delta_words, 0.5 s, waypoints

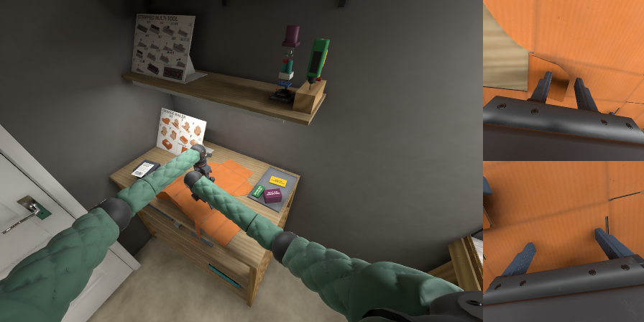R -204 836 607, 11 99 13, 77 0 -64, 110. L -220 820 754, 8 99 -7, 76 -11 -64, 42. Base. Camera 852, 0 66 75, 100 0 0

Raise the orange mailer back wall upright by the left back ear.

R right 1 down 13 near 1 tipaway 0 open 1 L left 40 up 29 away 43 tipaway 6 tipleft 3 close 8 B500500500
